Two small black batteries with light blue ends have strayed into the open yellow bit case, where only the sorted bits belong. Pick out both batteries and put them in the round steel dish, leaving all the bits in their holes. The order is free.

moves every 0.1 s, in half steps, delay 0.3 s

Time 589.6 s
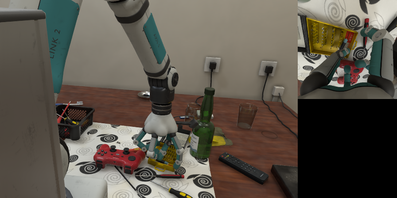C522 R514606401502599489415496448020t500500646i560480647m516522608r484522608l474492608e472472349

R493504516502500502500
R498502508
hold
hold
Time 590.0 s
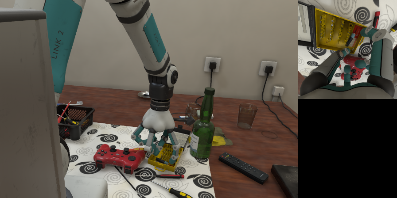C522 R511606406498599490415493447020t500500646i560480647m516522608r484522608l474492608e473473351

hold
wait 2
R498504498502490500500
R498510498502482500500
R498514498500488502500
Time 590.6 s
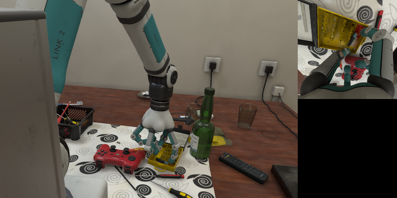C522 R511607407497600491416493447020t500500646i560480647m516522608r484522608l474492608e473473352

R498514498
R500512500
R500508500
R500504498
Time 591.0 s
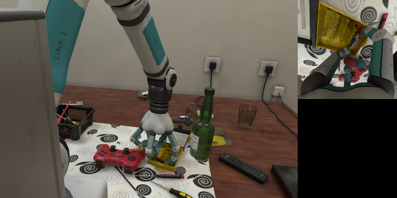C522 R510609407497600491420492440020t500500646i560480647m516522608r484522608l474492608e474474353

R500502498
R500502498
hold
hold
hold
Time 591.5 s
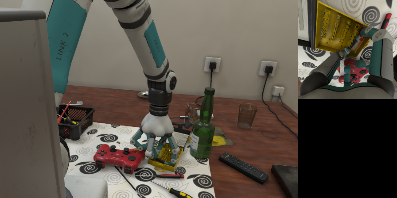C522 R511611407497600491420492440020t500501646i560480647m516522608r484522608l474492608e475474354

hold
Ri488504500
hold
Ri488504500
Ri488504499
Ri487504499
hold
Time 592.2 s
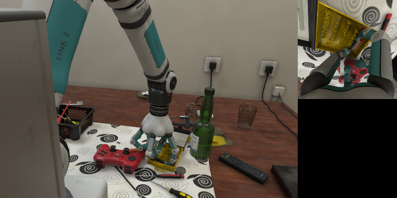C522 R511611407497600491420492440021t500501646i555482647m516522608r484522608l474492608e475475354

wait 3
R498498496
R498494496
R500490496
R502486496
R502480496
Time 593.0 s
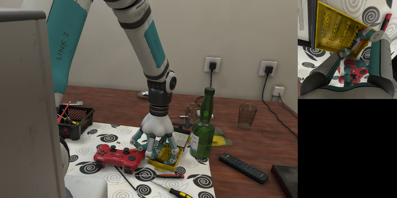C522 R511611407497600491420492440021t500502645i554482647m516522608r484522608l474492608e475474354

R500474496
R498474496
R498476496
R500482498
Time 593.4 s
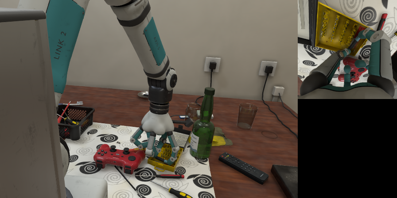C522 R511608407497600491420492440021t500502645i554482647m516522608r484522608l474492608e473473352

R500488498
hold
hold
hold
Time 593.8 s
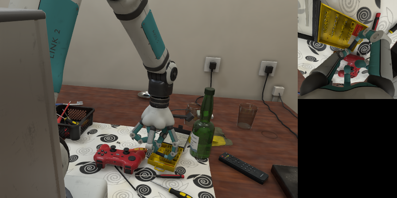C522 R510603406497600491420492440021t500502645i554482647m516522608r484522608l474492608e471472349

R498478502500506500500
R494456508498514500500
R489448519496524502500
R484452529494532504500
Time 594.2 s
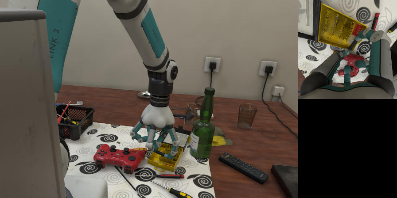C522 R510603406497600491420492441021t500502645i554482647m516522608r484522608l474492608e471472349

R484456537494536506500
R484460541496538506500
R485466547496538506500
R487470551496538506500
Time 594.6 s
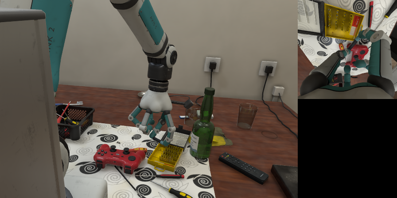C522 R507592411494599489410489458021t500502645i554482647m516522608r484522608l474492608e469471347

R491478554496538506500
R495482556498536506500
R497486558498536506500
R499490558498538506500
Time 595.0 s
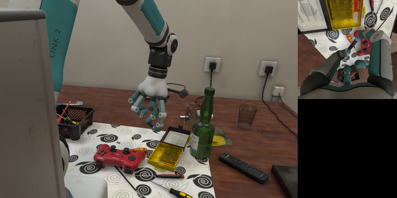C522 R504585421487598488403485483021t500502645i554482647m516522608r484522608l474492608e470472351

R501494558498538506500
R503494558500536508500
R505496558500536508500
R505498558502538506500
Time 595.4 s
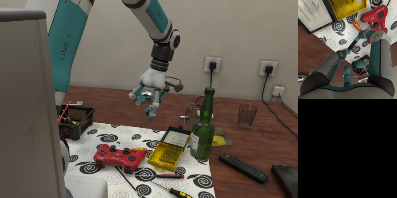C522 R503582435479597490403481515021t500502645i554482647m516522608r484522608l474492608e473476359

R505500558502538506500
R505498558502538508500
R505498558502538508500
R505498556502538506500
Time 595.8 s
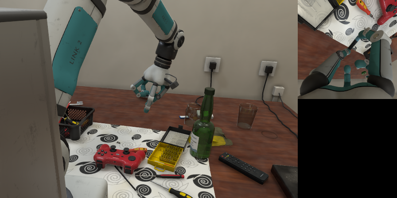C522 R503582449472596497412476542021t500502645i554482647m516522608r484522608l474492608e477481367

R503498556504536506500
R503498558504536506500
R503498558504538506500
R503500558504538506500
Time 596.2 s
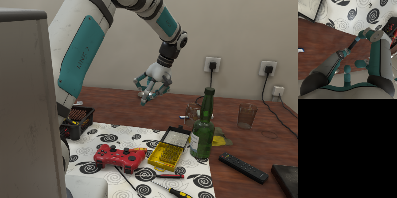C522 R504582462468594506429472565021t500502645i554482647m516522608r484522608l474492608e480487373

R503498558506538506500
R503498558506538504500
R503498556506536504500
R503498558506536504500
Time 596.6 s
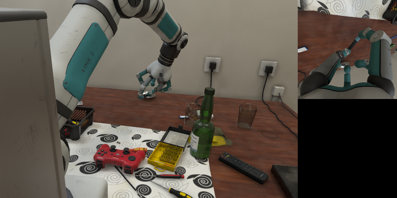C522 R505582476466593517451468581021t500502645i554482647m516522608r484522608l474492608e482492378

R505500558506538504500
R503498558508538504500
R503500556508538504500
R503500556508538504500
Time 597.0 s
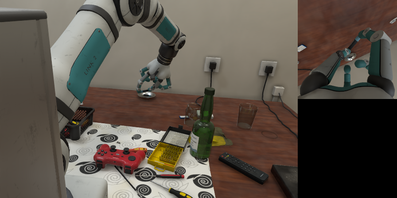C522 R505582490470591529477463590021t500502645i554482647m516522608r484522608l474492608e483496382

R501506558508538502500
R501508558508538500500
R499512556508538502500
R501514556508536502500
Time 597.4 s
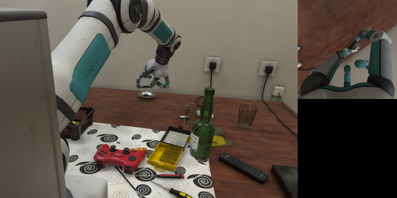C522 R506583503477588541505459591021t500502645i554482647m516522608r484522608l474492608e482500386

R499520554508536500500
R499522554508538498500
R497524552508538498500
R497528550508538498500
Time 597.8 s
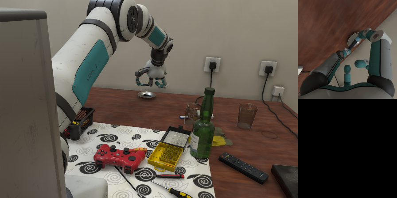C522 R506585515486586549528456585021t500502645i554482647m516522608r484522608l474492608e480505391

R497532548508538498500
R497532548508534498500
R498528542506522498500
R500524532
